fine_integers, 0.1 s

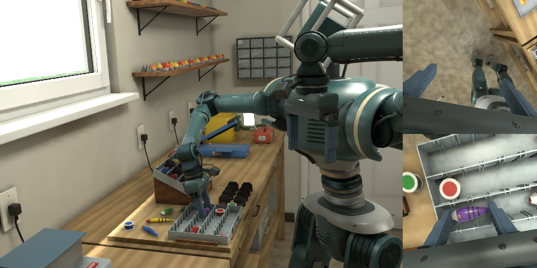R 336 -258 46, -20 16 -97, 63 77 0, 61. L 314 274 375, 0 0 -100, 0 -100 0, 110. Base. Camera 831 946 603, -37 -90 -22, -92 39 -5
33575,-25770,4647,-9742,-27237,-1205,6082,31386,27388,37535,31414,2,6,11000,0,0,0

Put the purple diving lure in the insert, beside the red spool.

33570,-25771,4144,-9743,-27249,-1212,5103,31383,27388,37537,31414,1,6,11000,8,4,1
